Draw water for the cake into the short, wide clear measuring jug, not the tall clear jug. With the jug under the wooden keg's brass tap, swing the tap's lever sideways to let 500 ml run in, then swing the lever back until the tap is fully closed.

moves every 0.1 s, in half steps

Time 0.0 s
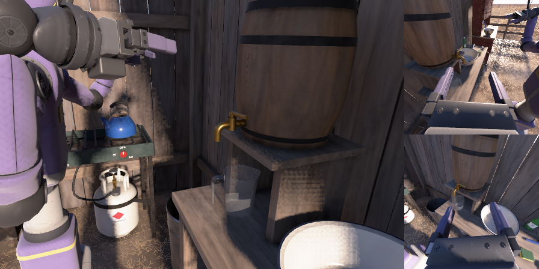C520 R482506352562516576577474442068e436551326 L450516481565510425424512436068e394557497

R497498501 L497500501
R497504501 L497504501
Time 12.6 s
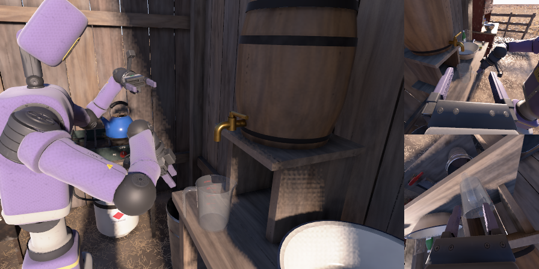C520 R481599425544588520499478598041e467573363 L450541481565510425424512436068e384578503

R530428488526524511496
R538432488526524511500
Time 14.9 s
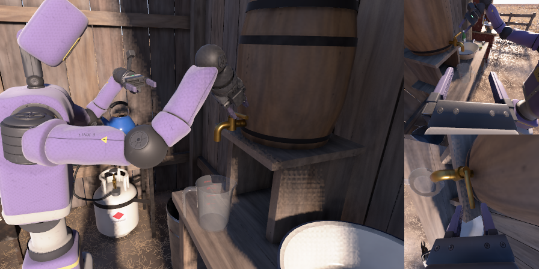C520 R525545419545571555570434527033e472549366 L450541481565510425424512436068e384578503

hold
R495500497
hold
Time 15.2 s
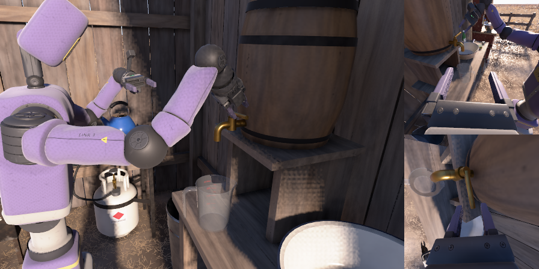C520 R525545419545571555570434527033e472549366 L450541481565510425424512436068e384578503

hold
hold
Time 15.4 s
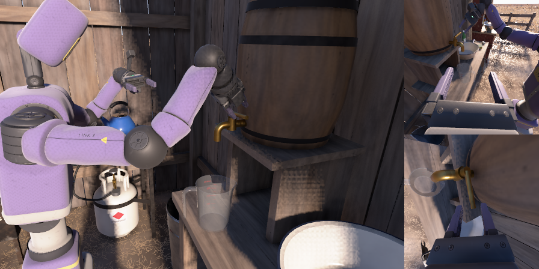C520 R524545419545571555570434527033e472549365 L450541481565510425424512436068e384578503

R503506504500500500497
R507514508500500500494
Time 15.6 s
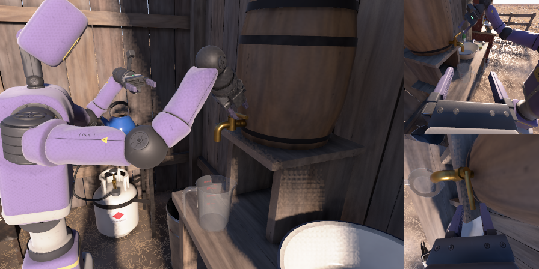C520 R525546420545571555570434527027e472549366 L450541481565510425424512436068e384578503

R512522513
R514526516
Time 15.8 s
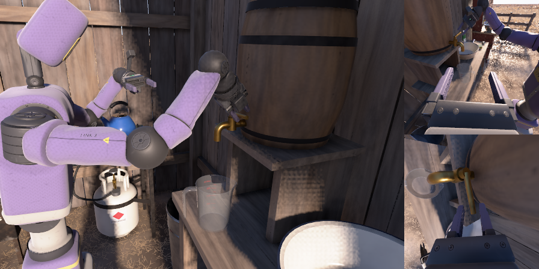C520 R527549422545571555571435527027e472550367 L450541481565510425424512436068e384578503

R513522515
R508516511
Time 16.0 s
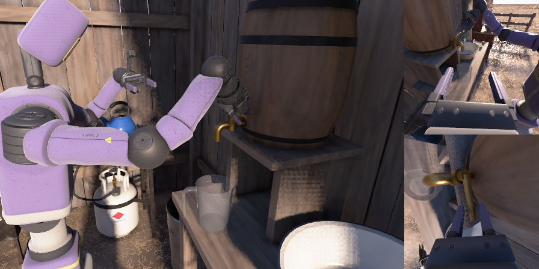C520 R529551424545571555570435528027e472551369 L450541481565510425424512436068e384578503

R503508504
hold
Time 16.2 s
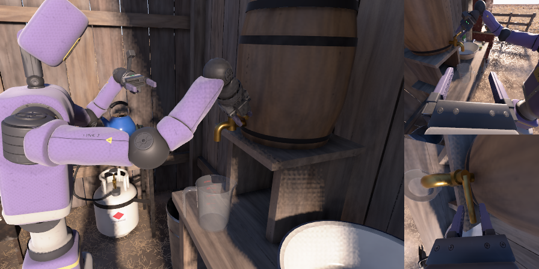C520 R529552424545571555570434527027e473551369 L450541481565510425424512436068e384578503

hold
R497500496500500500472
hold
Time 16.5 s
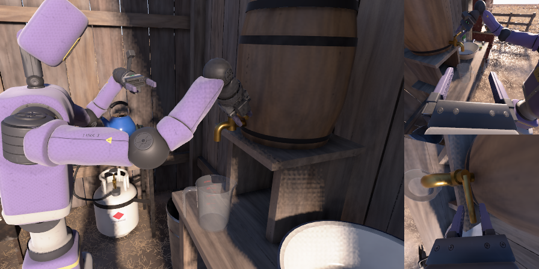C520 R529552424545571555570434527027e473551369 L450541481565510425424512436068e384578503

hold
hold
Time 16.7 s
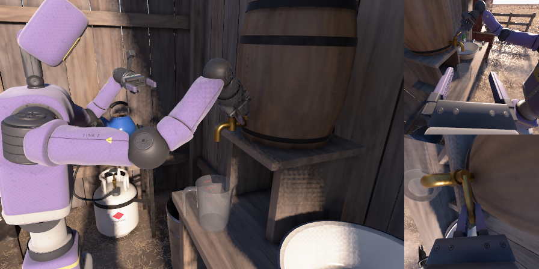C520 R529552424545571555570434527012e473551369 L450541481565510425424512436068e384578503

hold
hold
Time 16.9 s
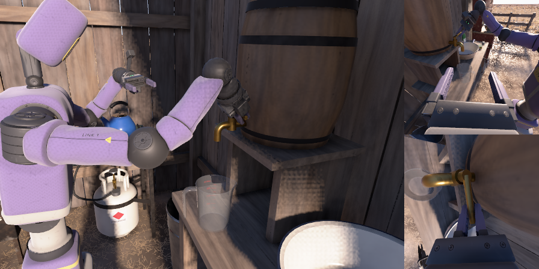C520 R529552424545571554570434529012e473551369 L450541481565510425424512436068e384578503

hold
hold
R492498494504518502500
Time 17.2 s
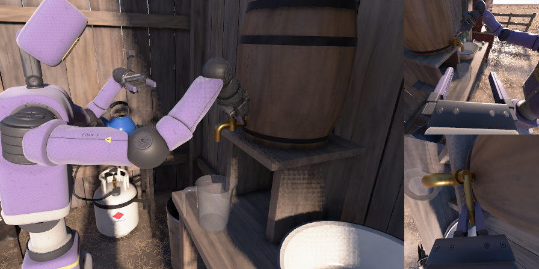C520 R529552424545571554570435529011e473551369 L450541481565510425424512436068e384577503

R485498490504534500500e501516498
R482498491504538500500
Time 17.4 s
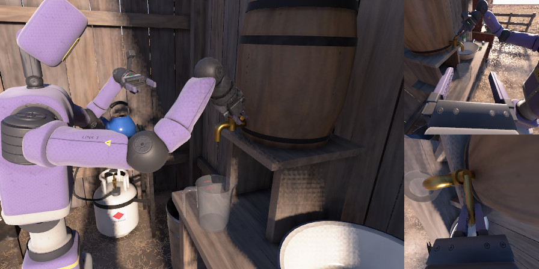C520 R527552423553571547573434517011e472553369 L450541481565510425424512436068e384578503

R484498492504538500500
R483498494503538499500
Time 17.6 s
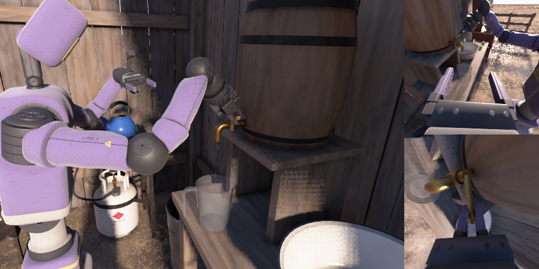C520 R525552423557571541575434510011e472554368 L450541481565510425424512436068e384578503

R481498493503540499500
R482498496503540499500
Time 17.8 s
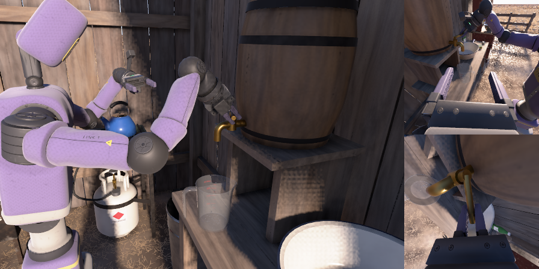C520 R523552422564571530575434496011e472554369 L450541481565510425424512436068e384578503

R482498496504538500500
R481498497503538499500e502480514
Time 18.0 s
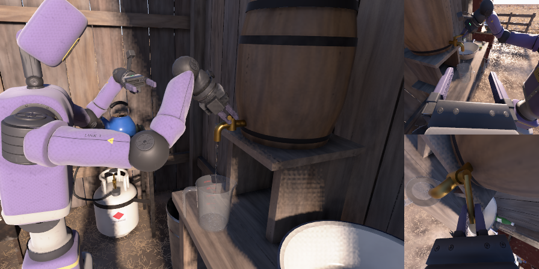C520 R521552422567571521574434485011e473554371 L450541481565510425424512436068e384578503

R480498499503540499500e502468514
R482498500503540499500e501468521
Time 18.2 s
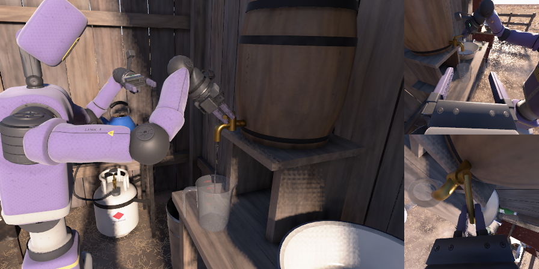C520 R519552423570571511571434475011e473550372 L450541481565510425424512436068e384577503

R482498500503538499500e500468522
R483498503503538499500e499464524
